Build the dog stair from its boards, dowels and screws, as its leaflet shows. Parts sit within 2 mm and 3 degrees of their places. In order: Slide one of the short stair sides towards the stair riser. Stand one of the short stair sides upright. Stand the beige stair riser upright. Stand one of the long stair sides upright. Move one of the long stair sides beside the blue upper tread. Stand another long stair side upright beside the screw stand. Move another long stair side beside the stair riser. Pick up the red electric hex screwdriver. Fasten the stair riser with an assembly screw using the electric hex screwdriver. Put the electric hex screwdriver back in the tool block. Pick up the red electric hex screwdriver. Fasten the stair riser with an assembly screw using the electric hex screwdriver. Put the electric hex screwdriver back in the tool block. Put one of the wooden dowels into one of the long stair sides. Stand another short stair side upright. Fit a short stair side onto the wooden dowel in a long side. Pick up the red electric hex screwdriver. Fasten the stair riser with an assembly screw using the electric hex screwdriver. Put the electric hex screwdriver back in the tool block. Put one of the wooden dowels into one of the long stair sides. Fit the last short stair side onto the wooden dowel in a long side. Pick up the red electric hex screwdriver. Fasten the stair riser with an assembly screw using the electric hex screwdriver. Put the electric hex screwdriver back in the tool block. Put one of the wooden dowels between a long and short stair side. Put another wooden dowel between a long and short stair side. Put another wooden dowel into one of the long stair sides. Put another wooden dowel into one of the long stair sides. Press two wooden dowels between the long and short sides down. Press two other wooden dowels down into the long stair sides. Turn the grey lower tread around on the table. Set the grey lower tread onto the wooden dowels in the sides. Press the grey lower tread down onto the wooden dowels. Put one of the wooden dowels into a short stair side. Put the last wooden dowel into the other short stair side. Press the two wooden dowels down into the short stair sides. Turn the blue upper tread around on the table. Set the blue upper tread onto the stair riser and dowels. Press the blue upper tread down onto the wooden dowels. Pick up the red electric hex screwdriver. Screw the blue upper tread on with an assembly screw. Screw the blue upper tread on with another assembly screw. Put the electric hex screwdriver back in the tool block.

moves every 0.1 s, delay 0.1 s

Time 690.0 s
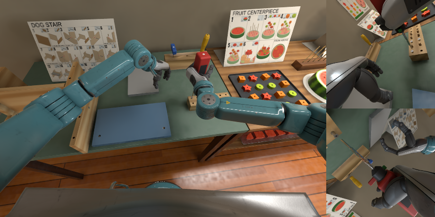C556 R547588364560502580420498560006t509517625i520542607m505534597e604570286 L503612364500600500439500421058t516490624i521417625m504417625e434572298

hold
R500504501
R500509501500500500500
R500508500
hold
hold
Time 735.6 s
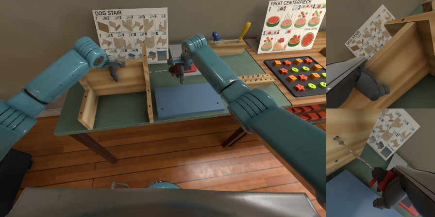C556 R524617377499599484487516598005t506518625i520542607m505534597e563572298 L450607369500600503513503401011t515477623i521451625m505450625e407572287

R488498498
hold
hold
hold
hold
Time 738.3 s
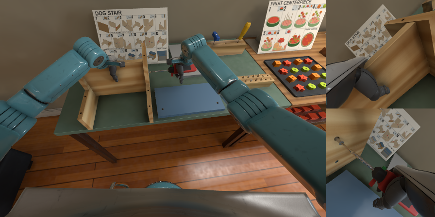C556 R524617377499599484487516598005t506518625i520542607m505534597e562572298 L449607369500600503513503401011t515477623i521451625m505450625e407572287

hold
hold
R489499498
hold
R488499497
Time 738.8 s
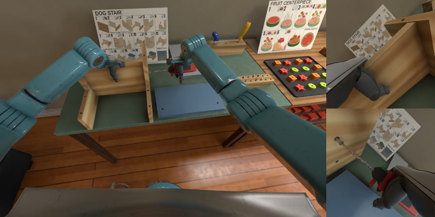C556 R523617377499599484487516598005t506518625i520542607m505534597e562572298 L449607369500600503513502401011t515477623i521451625m505450625e407572287

hold
hold
hold
R489499498
hold
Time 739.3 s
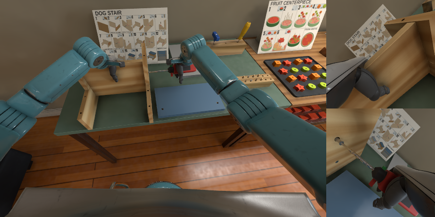C556 R523617377499599484488516598005t506518625i520542607m505534597e562572298 L449607369500600503513502401011t515477623i521451625m505450625e407572287

hold
hold
hold
hold
hold
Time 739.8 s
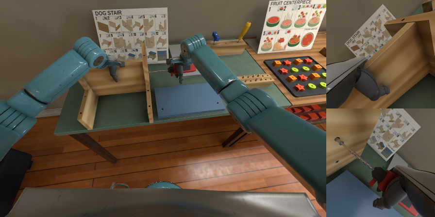C556 R523617377499599484487516598005t506518625i520542607m505534597e562572298 L449607369500600503513502401011t515477623i521451625m505450625e407572287

hold
R489498498
hold
hold
R489499498
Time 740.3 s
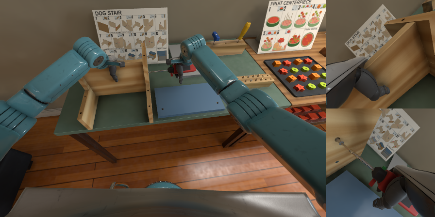C556 R523617377499599484487515598005t506518625i520542607m505534597e562572298 L449607369500600503513502401011t515477623i521451625m505450625e407572287

hold
R488499498
R488499498
hold
hold
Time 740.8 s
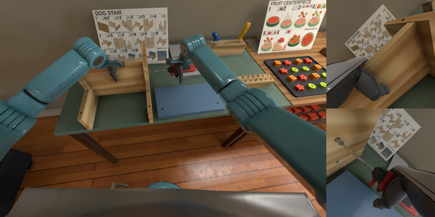C556 R523617377499599484487516598005t506518625i520542607m505534597e562572298 L449607369500600503513502401011t515477623i521451625m505450625e407572287

hold
hold
R489499498
hold
hold
hold
hold
R488499498
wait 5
R489500497
hold
R489499498
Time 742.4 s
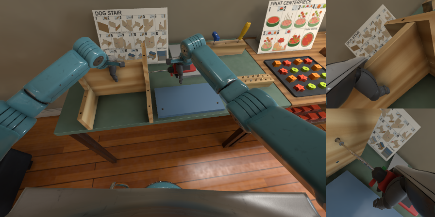C556 R523617377499599484487516598005t506518625i520542607m505534597e562572298 L449607369500600503513502401011t515477623i521451625m505450625e407572287

hold
hold
hold
R488499498
hold
R487499498
hold
hold
R487500497
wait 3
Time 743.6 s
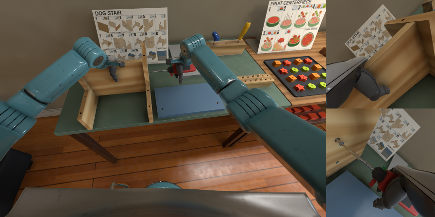C556 R523617377499599484487516598005t505518625i520542607m505534597e562572298 L449607369500600503513502401011t515477623i521451625m505450625e406572287

hold
hold
hold
hold
hold
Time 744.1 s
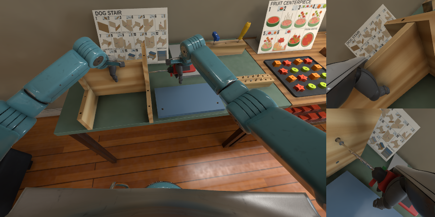C556 R523617377499599484488516598005t506518625i520542607m505534597e562572298 L449607369500600503513502401011t514477623i521451625m505450625e407572287

hold
R487498498
hold
hold
hold
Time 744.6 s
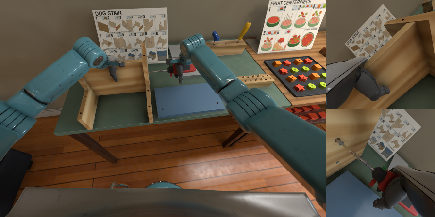C556 R523617377499599484487516598005t505518625i520542607m505534597e562572298 L449607369500600503513502401011t514477623i521451625m505450625e406572287

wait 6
R487499497
R486499497
hold
hold
hold
hold
hold
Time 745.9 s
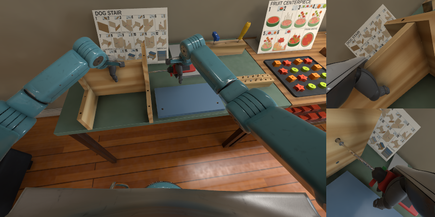C556 R522617377499599484488516598005t505518625i520542607m505534597e562572298 L449607369500600503513502401011t514477623i521451625m505450625e406572287

R486498498
hold
R486499497
hold
R486499497
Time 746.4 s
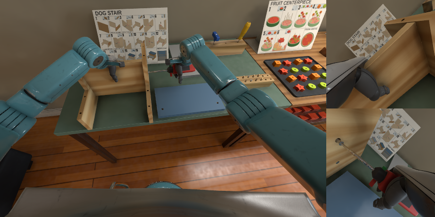C556 R522617377499599484488515598005t505518625i520542607m505534597e562572298 L449607369500600503513502401011t514477623i521451625m505450625e406572287

hold
hold
R486498498
hold
R486498497
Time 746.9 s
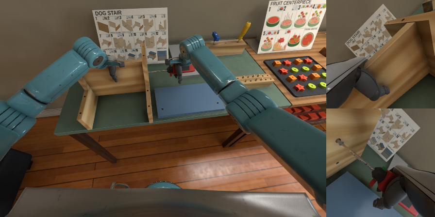C556 R522617377499599485488515598005t505518625i520542607m505534597e562572298 L449607369500600502513502401011t514477623i521451625m505450625e406572287

hold
hold
R485499497
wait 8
R485499497
R484499497
hold
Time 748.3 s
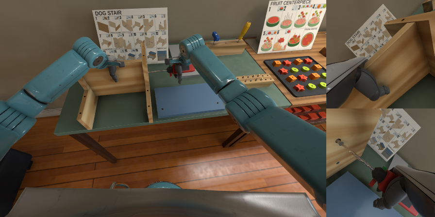C556 R522617377499599484488516598005t505518625i520542607m505534597e561572298 L449607369500600502513502401011t514477623i521451625m505450625e406572287

hold
hold
hold
R484497497
R484498497
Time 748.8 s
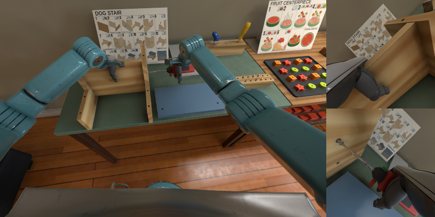C556 R521617377498599485488515598005t505518625i520542607m505534597e561572298 L449607369500600502513502401011t514477623i521451625m505450625e406572287

hold
hold
hold
R484498497
hold
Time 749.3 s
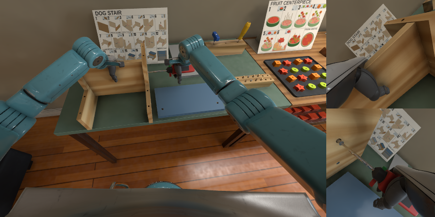C556 R521617377498599485488515598005t505518625i520542607m505534597e561572298 L449607369500600502513502401011t514477623i521451625m505450625e406572287

hold
hold
R485499496
hold
R484498496
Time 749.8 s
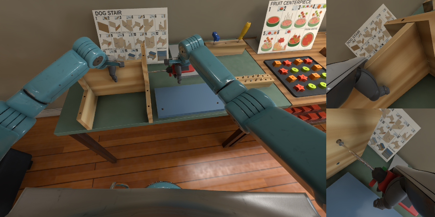C556 R521617377498599484488515598005t505518625i520542607m505534597e561572298 L449607369500600502513502401011t514477623i521451625m505450625e406572287

R484498497
hold
hold
hold
hold
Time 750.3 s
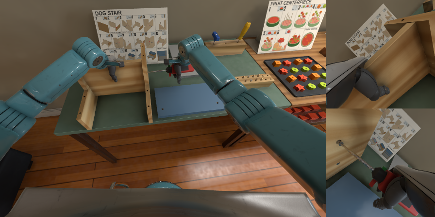C556 R521617377498599485488515598005t505518625i520542607m505534597e561572298 L449607369500600502513502401011t514477623i521451625m505450625e406572287

hold
hold
hold
hold
Rt514516499
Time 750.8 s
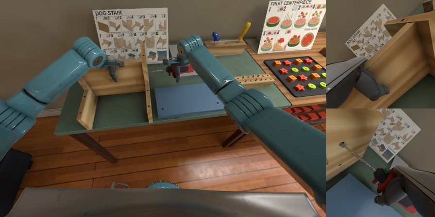C556 R520617377498599485487514598000t506527625i520538605m505533597e561572298 L449607369500600502513502401011t514477623i521451625m505450625e407572287

Rt519516499
Rt520516498
Rt517516498
Rt515516497
R488500498t513516497
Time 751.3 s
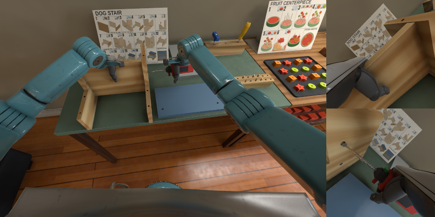C556 R520617376498599484485515598000t521526626i520539605m505532596e561572298 L449607369500600502513502401011t514477623i521451625m505450625e407572287

R487500498
R486500498
hold
R486500498
R486500498
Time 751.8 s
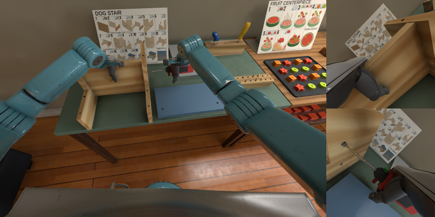C556 R519617376498599485485514598000t524526626i520539606m505532596e561572298 L448607369500600502513502401011t514477623i521451625m505450625e406572287

hold
R485500499
R485500498
hold
hold
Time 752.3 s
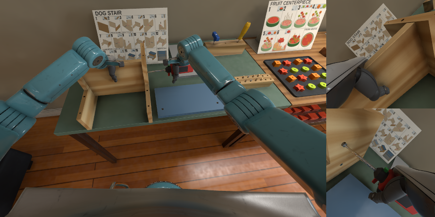C556 R519617376498599485485514598000t524525626i520539606m505532596e560572298 L448607369500600502513502401011t514477623i521451625m505450625e406572287

hold
R485500498
hold
hold
R485500497
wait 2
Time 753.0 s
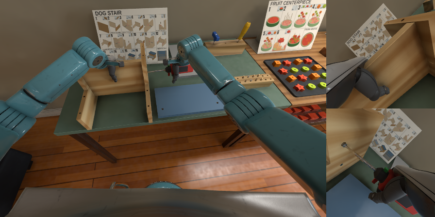C556 R519617376497599485485514598000t524525626i520539606m505532596e560572298 L448607369500600502513502401011t514477623i521451625m505450625e406572287

hold
hold
hold
hold
hold
R484500498
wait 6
R484500497
hold
hold
R483501497
hold
hold
R484500497
hold
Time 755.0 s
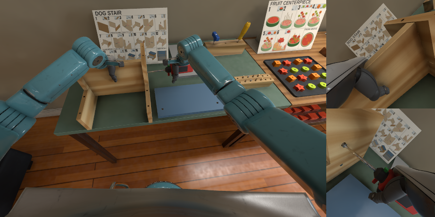C556 R519617377497599486485514598000t524525626i520539606m505532596e560572298 L448607369500600502513502401011t514477623i521451625m505450625e406572287

hold
hold
R483500497
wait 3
R484500497
hold
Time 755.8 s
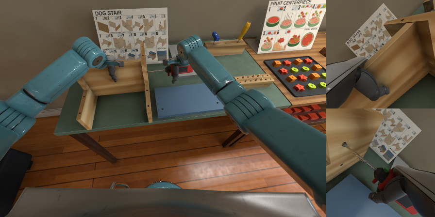C556 R519617376497599486486514598000t524525626i520539606m505532596e560573298 L448607369500600502513502401011t514477623i521451625m505450625e406572287

hold
R484500497
hold
R484500497
hold
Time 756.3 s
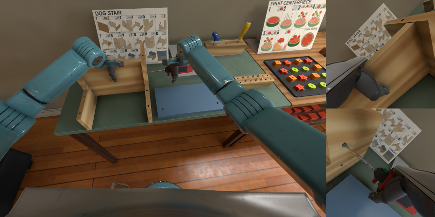C556 R518617376497599486485514598000t524526626i520539606m505532596e560572298 L448607369500600502513502401011t514477623i521451625m505450625e406572287

R484499497
hold
hold
hold
R484500497
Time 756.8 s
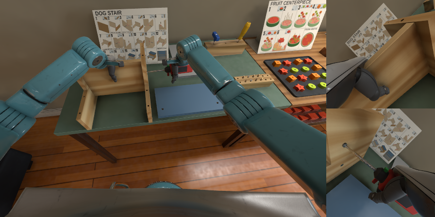C556 R518617376497599485486514598000t524526626i520539606m505532596e560572298 L448607369500600502513502401011t514477623i521451625m505450625e406572287

hold
R483500497
hold
R482500496
hold
hold
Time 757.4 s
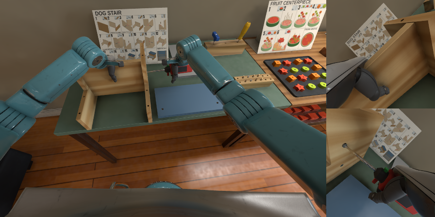C556 R518617377497599486486514598000t524526626i520539606m505532596e560572298 L448607369500600502513502401011t514477623i521451625m505450625e406572287

hold
hold
hold
hold
R483500497
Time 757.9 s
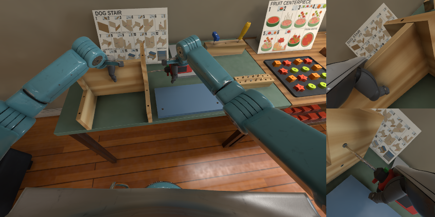C556 R518617376497599486486514598000t524526626i520539606m505532596e560572298 L448607369500600502513502401011t514477623i521451625m505450625e406572287

hold
R483499497
R483500496
hold
R482500496
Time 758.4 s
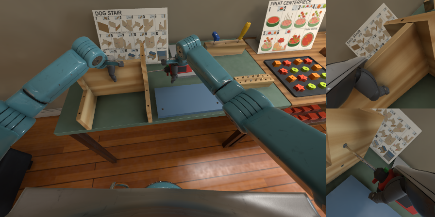C556 R517617376497599485486514598000t524526626i520539606m505532596e559572298 L448607369500600502513502401011t513477623i521451625m505450625e406572287

hold
R483500496
hold
hold
hold
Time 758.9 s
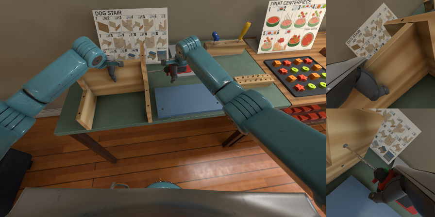C556 R517617376497599486486514598000t524526626i520539606m505532596e559572298 L448607369500600502513502401011t513477623i521451625m505450625e406572287

R483500497
R483500496
R483500496
hold
hold
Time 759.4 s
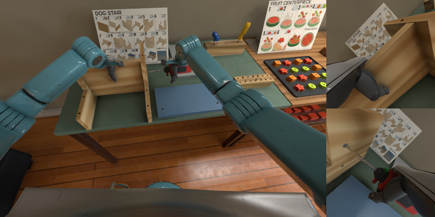C556 R517617376497599485486514598000t524526626i520539606m505532596e559572298 L448607369500600502513502401011t513477623i521451625m505450625e406572287

hold
hold
hold
hold
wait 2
R482500496
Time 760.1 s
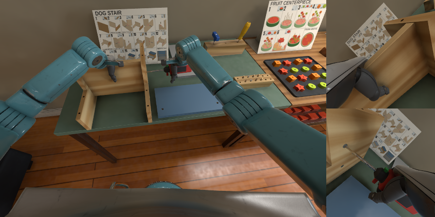C556 R517617377497599486486513598000t524526626i520539606m505532596e559572298 L448607369500600502513502401011t513477623i521451625m505450625e406572287

hold
R483500496
hold
hold
R482500496
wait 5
R483500496
hold
hold
hold
R482501495
hold
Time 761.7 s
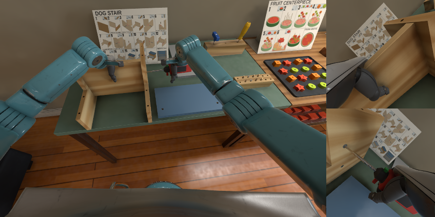C556 R517617377497599486486513598000t524526626i520539606m505532596e559572298 L448607369500600502513502401011t513477623i521451625m505450625e406572287

R483500496
R483500496
hold
hold
R482500496
hold
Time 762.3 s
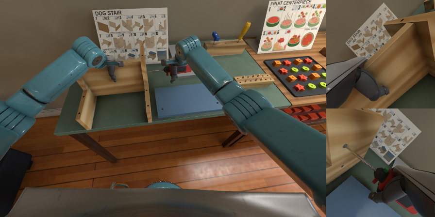C556 R517617377496599486486513598000t525526626i520539606m505532596e559572297 L448607369500600502513502401011t513477623i521451625m505450625e406572287

hold
R484500496496500494500
R487500497497500494500
R489500498498500494500e490488505
R490500498498500494500e493488506
R492499499498500494500e492490505
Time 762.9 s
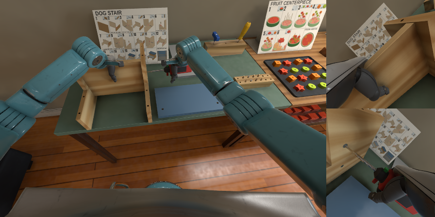C556 R517617377497599488486512598000t525526626i520539606m505532596e562572298 L448608369500600502513502401011t513477623i521451625m505450625e407572287

R493500499499500495500e491493504
R493500499
hold
hold
R499500500
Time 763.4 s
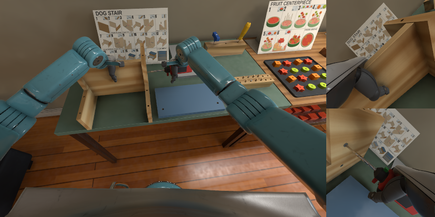C556 R518617377498599489485511598000t526526626i520539606m505532596e562572298 L448608369500600502513502401011t513477623i521451625m505450625e407572287

R506499501
R514495502
R520488503
R522480504
R521473504
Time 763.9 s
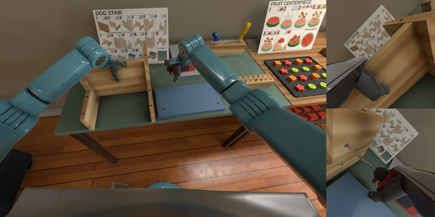C556 R523614377502599489485512598000t529526626i520539606m505531595e565572298 L451608369500600502512502401011t515477623i521451625m505451625e408572288

R512475502
R509481502
R506489502
hold
hold
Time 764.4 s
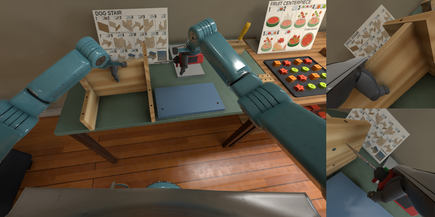C556 R529604378501599487486513598000t529526626i520539606m505531595e569568300 L451608369500600502512502401011t515477623i521451625m505450625e408572288

hold
L501508497
L500505496498501501500
L492505495
L483505494
L474505494
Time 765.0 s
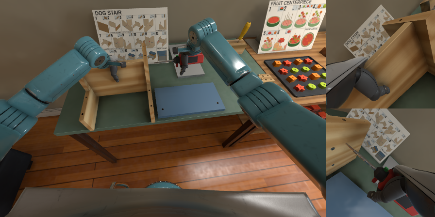C556 R529605378501599487486513598000t529526626i520539606m505531595e569568299 L450607368499600501511502401011t515476623i521450625m505450625e407572287

L470505495
L470505496
L470505496
L470505495
L470505495
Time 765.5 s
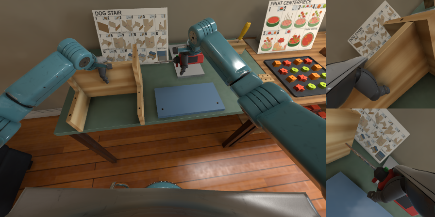C556 R529604378501599487486513598000t529526626i520539606m505531595e569568299 L438607366499600502511502401011t515476623i521451625m505450625e400571282

L471505495
R499499500 L471505496
L473505496
L477505496
L484505497
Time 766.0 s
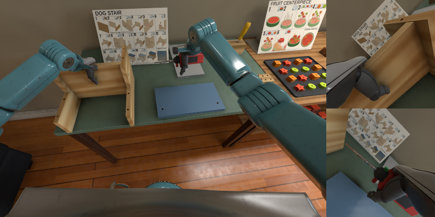C556 R529604378501599487486513598000t529526626i520539606m505531595e569568299 L426607365499600502511502401011t515476623i521450625m505450625e392568276

hold
hold
hold
L499501500500500500500
hold
hold
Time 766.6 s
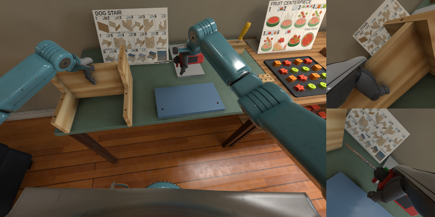C556 R529604378501599487486513598000t529526626i520539606m505531595e569568299 L425607364499600502511502401011t515477623i521451625m505450625e392568275

hold
L500500500500500500500
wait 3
Lt503466488i498522488m500511493
Lt501490498i499507497m500503498
Lt500501500i500499500m500499500
Lt500501500i500499500m500499500
Lt500501500i500498500m500498500
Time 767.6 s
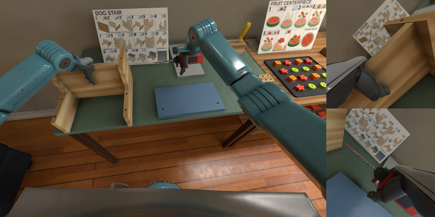C556 R529604378501599487486513598000t529526626i520539606m505531595e569568299 L425607365499600502511502401015t515479624i521449625m505449625e392568275

Lt500501500i500498500m500498500
Lt500503500i500491500m500492500
Lt501506500i500483500m500483500
Lt501511500i500479500m500482500
Lt501516500i500479500m500480500
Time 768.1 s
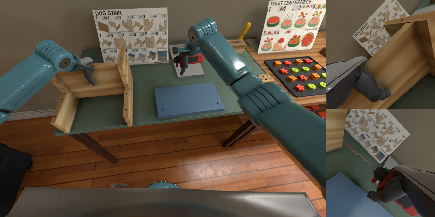C556 R529604378501599487486513598000t529526626i520539606m505531595e569568299 L425607364499600502511502401033t515484624i521436625m505436625e392568275

Lt501517499i500484500m499484500
Lt501513499m499489500
hold
Lt501503500
Lt500499501
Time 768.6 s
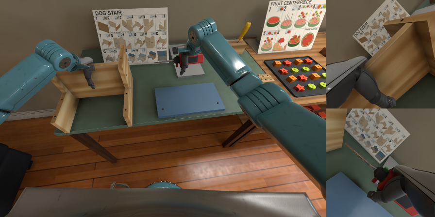C556 R529604378501599487486513598000t529526626i520539606m505531595e569568299 L425607365499600502511502401071t516503623i521417625m504417625e392568276

Lt499497501
Lt499495501
Lt499495500
Lt499495500
Lt499496500
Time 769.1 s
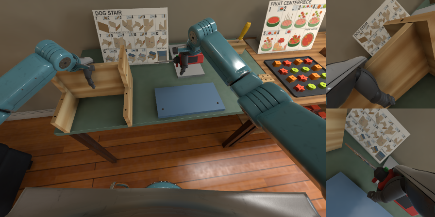C556 R529604378501599487486513598000t529526626i520539606m505531595e569568299 L425607364499600502511502401065t515497624i521417625m504417625e392568276

Lt499497500
Lt500497500
hold
hold
Lt500499501
hold
hold
Lt500501500
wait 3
Lt501500500
hold
hold
R507489499503498494500 L497496499498499500500
R515478499506496489500 L495491498t500500499
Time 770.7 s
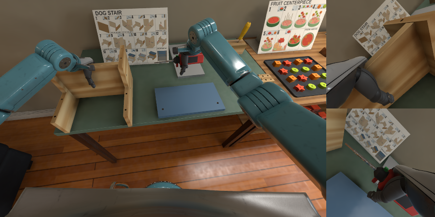C556 R529604378501599487486513598000t529526626i520539606m505531595e569568299 L425607364499600502511502401063t515495625i521417625m504417625e392568276

R520471498508495486500 L496484499
R520471497508494485500 L499481499
R520471498509493485500 L500477499t500499500
R521471498509493485500 L500473500t500497500
R521471497508494485500 L500471499t500496500
